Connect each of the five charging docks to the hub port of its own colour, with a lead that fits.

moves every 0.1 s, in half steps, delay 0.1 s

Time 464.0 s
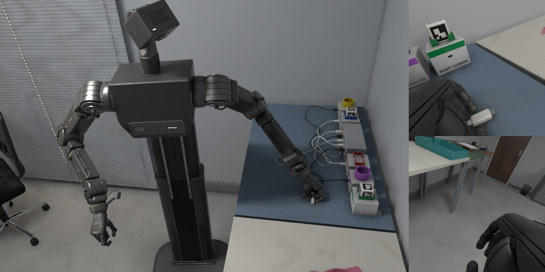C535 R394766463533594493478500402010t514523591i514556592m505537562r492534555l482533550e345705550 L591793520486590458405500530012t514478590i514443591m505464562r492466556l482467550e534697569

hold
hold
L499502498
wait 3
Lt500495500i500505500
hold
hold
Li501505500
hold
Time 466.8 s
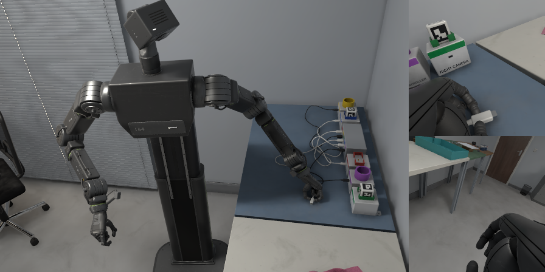C535 R394766463533594493478500402010t514523591i514556592m505537562r492534555l482533550e345705550 L591792520487590458404500529002t515472590i518452591m505463553r492466548l482466543e534697569

L498458494500468500500t500495498i498505497
L497462492500458500500t501495498
L497466490499452498500r500499499
L499470486499450498500t501494497i501507496
L499474480499450498500t501495498i501506497
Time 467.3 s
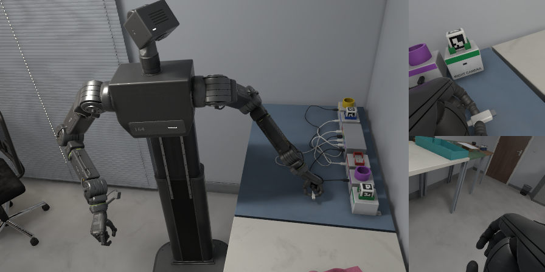C535 R394766463533594493478500402010t514523591i514556592m505537562r492534555l482533550e345705550 L591785519497590456400500507003t515472590i515452591m505462552r491465547l482465542e529694574

L499478476500450500500r500499500
L500482472502450499500e454546478
L504488469502450499500
L505492468500450497500
L510494471499450498500t501494497i502507496
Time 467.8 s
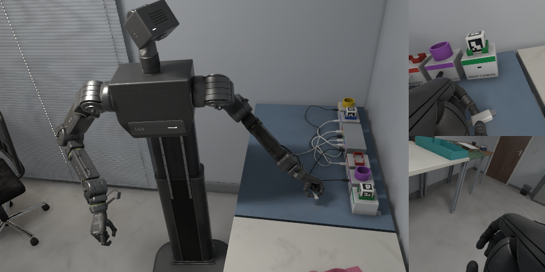C535 R394766463533594493478500402010t514523591i514556592m505537562r492534555l482533550e345705550 L592781514512590458404500472003t515472590i515452591m505462552r492464547l482465542e519702572

L514496473499450498500t501492497i502508496
L522498483500450500500t501491496i502509494e496544447
L524502491502450499500t501492497i501508495e513532452
L528502500502450499500t501494498i500507496e526522459
L528502506502450499500t501493497i500508495e522522457
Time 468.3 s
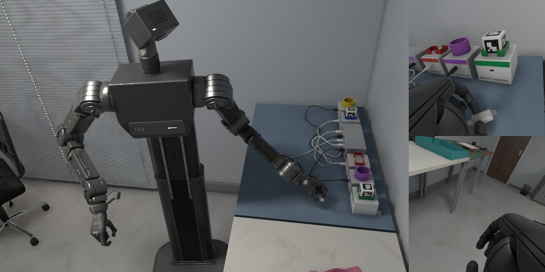C535 R394766463533594493478500402010t514523591i514556592m505537562r492534555l482533550e345705550 L596780511526590464419501442003t515472590i517452591m505462552r492464547l482465542e515712562

L529502508500450497500t501494497i500507496e517524451
L527502509502450499500t501492497i500508496
L527502509502450499500t501491496i500509494
L529502508502450499500t502492497i501508495
L529506508502450499500t502491496i502509494
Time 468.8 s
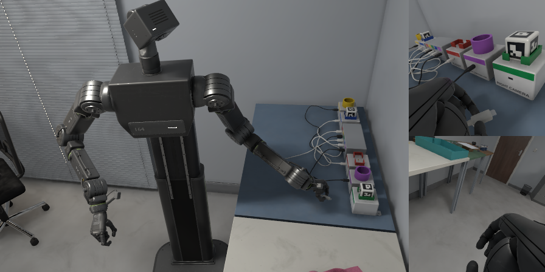C535 R394766463533594493478500402010t514523591i514556592m505537562r492534555l482533550e345705550 L602781513538589476443502418003t515472590i515452591m505462552r492464547l482465542e518717552

L529506505502450499500t502490495i502510494
L530508502502450499500t501491496i502509495
L533506499502452499500t501490495i502510494
L534508498500458500500t501488495i502512493e530510415
L540510496500468500500t501488494i502512492e531506417
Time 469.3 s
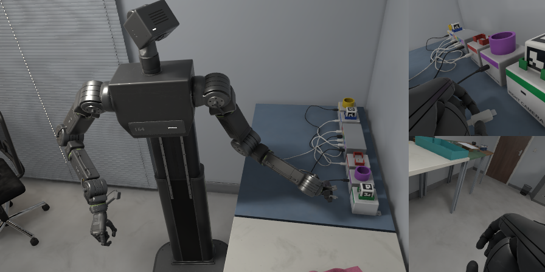C535 R394766462533594493478500402010t514523591i514556592m505537562r492534555l482533550e345705550 L608782514544589490473502404003t515472590i516452591m505462552r492464547l482465542e523721538

L541512493500480500500t502488494e531500430
L538514493
L526508494
hold
L506500501t502492497i501509495
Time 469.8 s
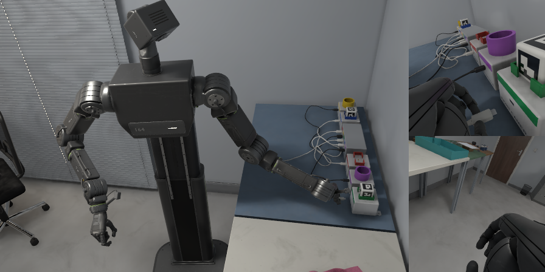C535 R394766462533594493478500402010t514523591i514556592m505537562r492534555l482533550e345705550 L615785513545589495485503401003t515472590i516452592m505462552r492464547l482465542e530720525

Lt501496499i500506497
Lt501496498
hold
Lt501495498
hold
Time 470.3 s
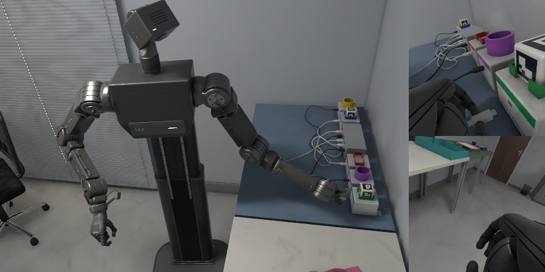C535 R394766462533594493478500402010t514523591i514556592m505537562r492534555l482533550e345705550 L616785513545589495485503401003t515473590i515452592m505462552r492464547l482465542e530720525

L500498500
L510498500
L518496501498498501500
L523496500
L522496498
L513498500500500503500
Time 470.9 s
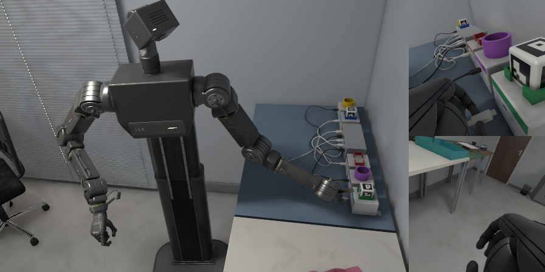C535 R394766462533594493478500402010t514523591i514556592m505537562r492534555l482533550e345705550 L619785513544589495485502401003t515473590i515452592m505462552r492464547l482465542e532719524

hold
hold
hold
L500498500
L504498499
L506498498499500498500
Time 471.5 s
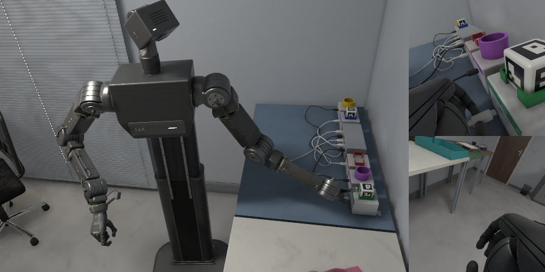C535 R394766462533594493478500402010t514523591i514556592m505537562r492534555l482533550e345705550 L620784513543590495485502401003t515473590i515452592m505462552r492464547l482465542e534718523

L507500499
L507500499
L507498499
L506498498
L506498498
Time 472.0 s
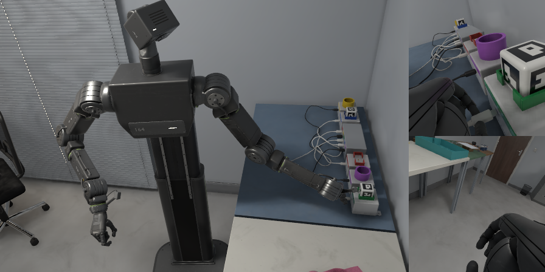C535 R394766462533594493478500402010t514523591i514556592m505537562r492534555l482533550e345705550 L622785513544590495485501401003t515473590i515452592m505462552r492464547l482465542e536718521

L507498499
Lt501494498i501506496
Lt501493497i501507495
Lt502491497i502509495
Lt501489495i502510494
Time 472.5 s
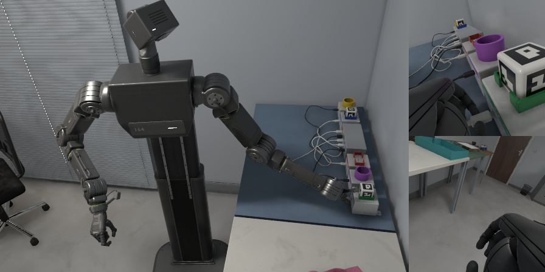C535 R394766462533594493478500402010t514523591i514556592m505537562r492534555l482533550e345705550 L622784513544590495485501401003t515473590i515452591m505462552r492464547l482465542e537717521

Lt501488495i502512494
Lt502487494i503513493
Lt503481490i504518488
L504500499t504480488i504520485
L504500499
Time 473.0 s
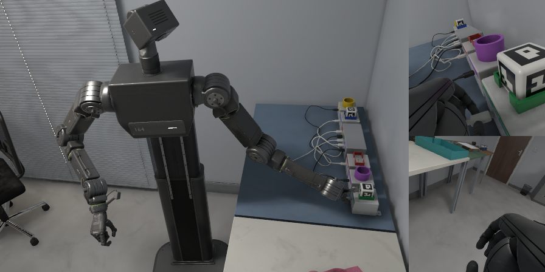C535 R394766463533594493478500402010t514523591i514556592m505537562r492534555l482533550e345705550 L622784513544590495485501401002t514471590i515452592m505462552r492464547l482465542e537717521

L506500498
L509498498
L509498498t505480487
L512498498
L513500497
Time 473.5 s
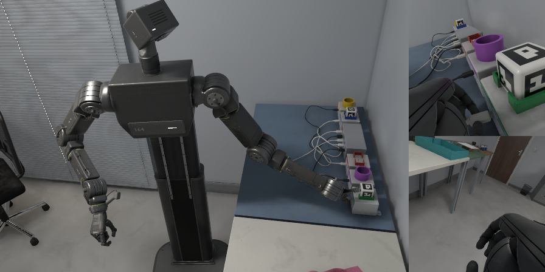C535 R393766463533594493478500402010t514523591i514556592m505537562r492534555l482533550e345705550 L623784513544590495485501401002t513471590i515452592m505462552r492464547l482465542e537717520

hold
L510498497500502500500
hold
hold
hold
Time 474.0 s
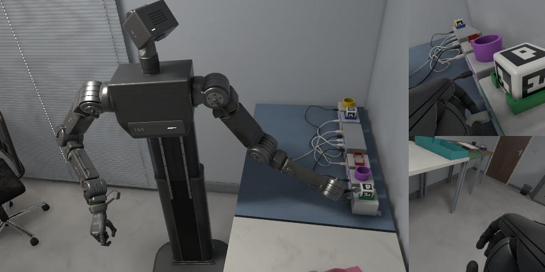C535 R393766463534594493478500402010t514523591i514556592m505537562r492534555l482533550e345705550 L623784512544590495485501401001t512470589i515451592m505462552r492464547l482465542e538716520

hold
hold
hold
hold
hold
L503498498t505485492i504517489
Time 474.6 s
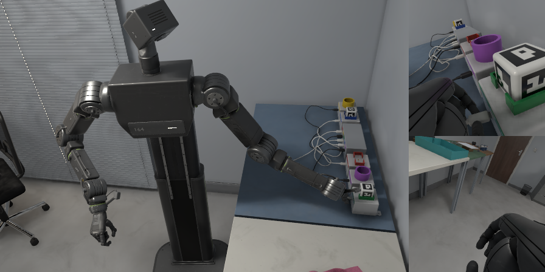C535 R393766463534594493478500402010t514523591i514556592m505537562r492534555l482533550e345705550 L623784512544590494485501401001t512470589i515451592m505462552r492464547l482465542e538716520

L500498500t501495498i501506497
L498498501t500501500i500499500
L498500501t500501500
L493500501500502500500t500502500i500498500
L486502501498504501500t501503500i500498500
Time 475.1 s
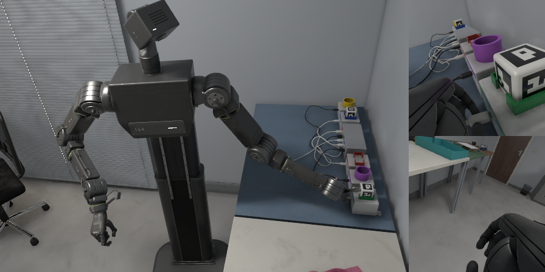C535 R394766462533594493478500402010t514523591i514556592m505537562r492534555l482533550e345705550 L623784512544590494484501401004t512472590i515449593m505462552r492464547l482465542e537717521

L477502503498506501500t500505500i499497499
L474502506498508501500t500503500i499497499
L475500504498508501500t500501500
L482500504t500499500i500499500
L488500502499504498500t501499500m500501504r500500503l500501501
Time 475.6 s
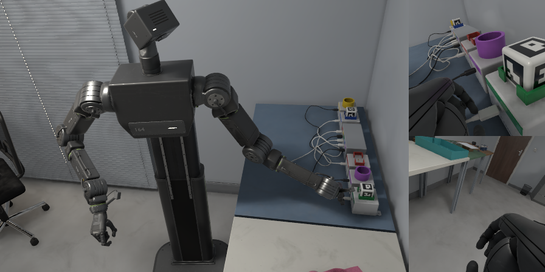C535 R394766462533594493478500402010t514523591i514556592m505537562r492534555l482533550e345705550 L619785513543590492480500402009t512476590i514445592m505462552r492464547l482465542e533719524

Lt502500501m500500505r500502505l500502504
Lm500500505r500503504l501503504
Lm500500505r500502504l501501505
Lt501500500m500501504r500499503
Lm500501504r500499503
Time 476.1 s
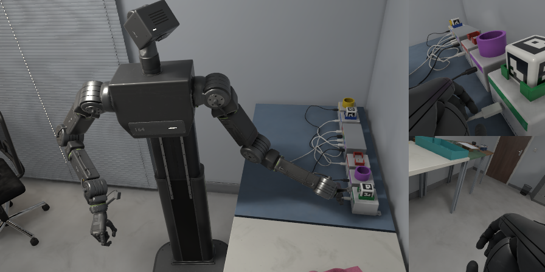C535 R394766462533594493478500402010t514523591i514556592m505537562r492534555l482533550e345705550 L618785513543590491479500402009t514476591i515445592m505463560r492466553l482467548e531720526

L500500503m500500502r500500502l500500502
L501500507501500502500m500500501
L502502509
L500502510
hold
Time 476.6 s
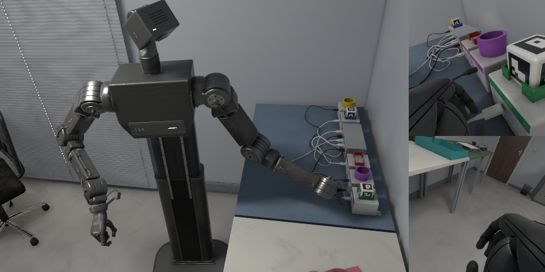C535 R394766462533594493478500402010t514523591i514556592m505537562r492534555l482533550e345705550 L619785514543590491479500402009t514476590i515445592m505463562r492466555l482467550e532719526

hold
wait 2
L500498500t500496500i500505500
hold
Lt500496500i501506500
Li501506500
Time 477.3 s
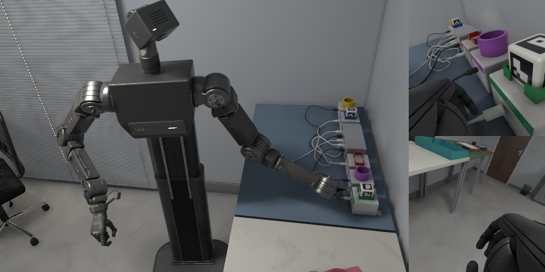C535 R394766462533594493478500402010t514523591i514556592m505537562r492534555l482533550e345705550 L619785514543590491479500402004t514473590i515449592m505463562r492466555l482467550e532719526

Li501506500
Lt500498500i501506499
L500500500t500497500
Lt500498499i500503498
Lt501492496i501509495m500500498r500500499l500500499
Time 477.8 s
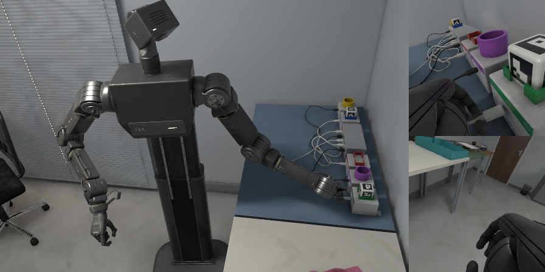C535 R394766462533594493478500402010t514523591i514556592m505537562r492534555l482533550e345705550 L619785514543590491479500402000t514470591i516455592m505463562r492466555l482467550e532719526

Lt502487492i503514490m500500497r500500497l501500498
Lt502485491i502515489
Lm500500497l501500498
Lr500500498l500500498
Lm500500497r500500498l500500498
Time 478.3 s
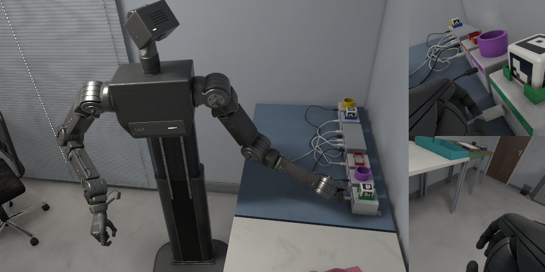C535 R394766462533594493478500402010t514523591i514556592m505537562r492534555l482533550e345705550 L619786514543590491479500402000t514469590i516457591m505463558r492466552l483467547e532719526

Lr500500498l500500498
hold
L500498500m500500498r500500498l500499498
L500496497
L501494494
L501492492m500499498r500499498l500499499
L503494490
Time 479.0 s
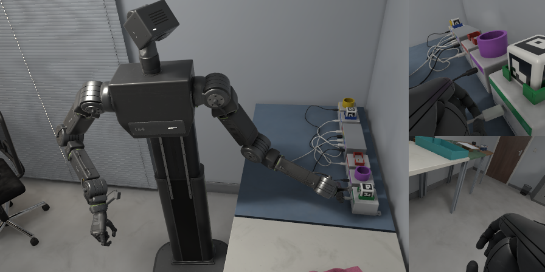C535 R394766463533594493478500402010t514523591i514556592m505537562r492534555l482533550e345705550 L619785514543590491479500402000t514469589i516457591m505463554r492466549l482466544e532719526

L507496492
L509498493
L511498494r499499499l500499499
L513500494
L516500495
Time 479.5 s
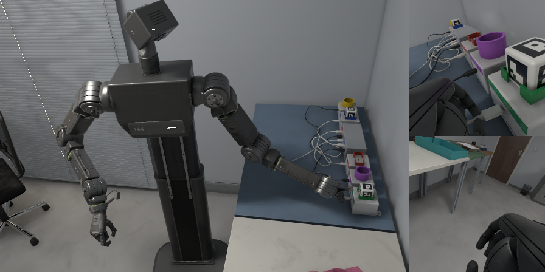C535 R393766463534594493478500402010t514523591i514556592m505537562r492534555l482533550e345705550 L619784513543590491479500402000t514469589i516457591m505462553r492465547l482465543e532719525

L519502492
L521502491
L524502491
L524502491
L521502491
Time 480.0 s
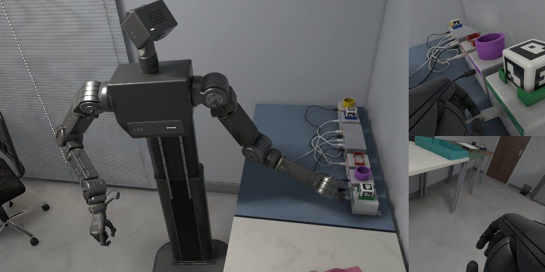C535 R393766463534594493478500402010t514523591i514556592m505537562r492534555l482533550e345705550 L620784513543590491479500402000t513468588i516456591m505462553r491464547l482465542e534719524

L521500491
hold
hold
hold
L510500497t503487494i503514491
L501498502500500500500t503492497i502509495m500500502r500500501l501501502
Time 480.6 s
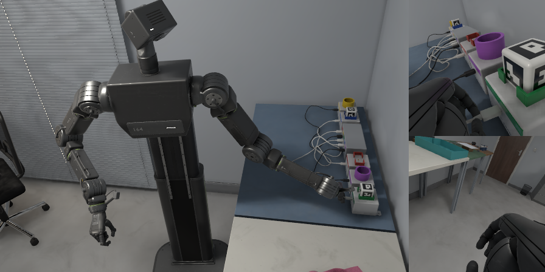C535 R393766463534594493478500402010t514523591i514556592m505537562r492534555l482533550e345705550 L620784513543590491480500402000t513468588i516456591m505462553r491464547l482465542e534718524

L498500501t502501500i500498499m500500504r500501503l501503503
Lt502508502i499490500m500502507r500502507l500501505
Lt501508502i498488500m500501507r500501505l500501506
Lt501508502i499489501
L498498501i500496501r500500502
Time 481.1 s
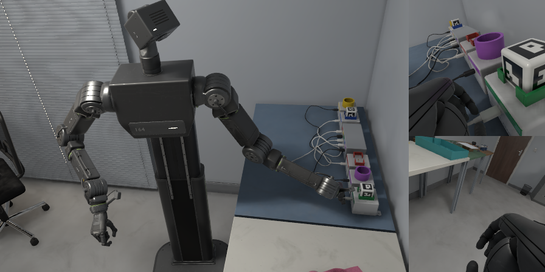C535 R394766462533594493478500402010t514523591i514556592m505537562r492534555l482533550e345705550 L620785513543590491480500402008t514475590i515446591m505464560r491466553l482467549e533719525

Lt500501500m500500502
Li500502500m500500501r500500502
Lt500499500
L494490502
L485472504t500499500
L467454506500504500500
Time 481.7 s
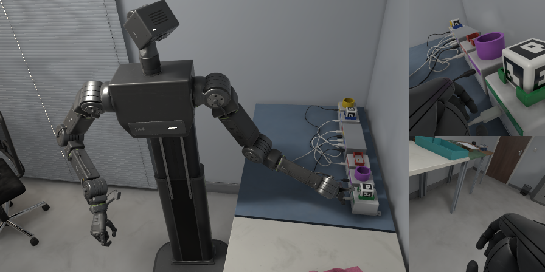C535 R394766462533594493478500402010t514523591i514556592m505537562r492534555l482533550e345705550 L620784513543590492480500402010t514477591i515445592m505464562r491466555l482467550e533719525

L445438511500512500500e427522550
L424432517500520500500
L408432522500528500500
L406440523500532500500
L412452521500530500500
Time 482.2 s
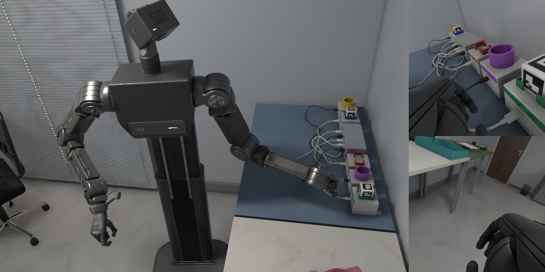C535 R394766462533594493478500402010t514523591i514556592m505537562r492534555l482533550e345705550 L607772516541590487469500405010t515476591i515445592m505464562r491466555l482467550e515723539

L427464517500526500500
L443476512498520501500
L462484507498514501500
hold
L491498502500504500500
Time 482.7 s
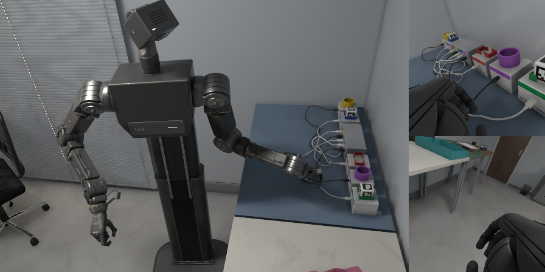C535 R394766463533594493478500402010t514523591i514556592m505537562r492534555l482533550e345705550 L595766518539590481456500410010t515476591i515445592m505464562r491466555l482467550e505721548

hold
L500500500
hold
hold
hold
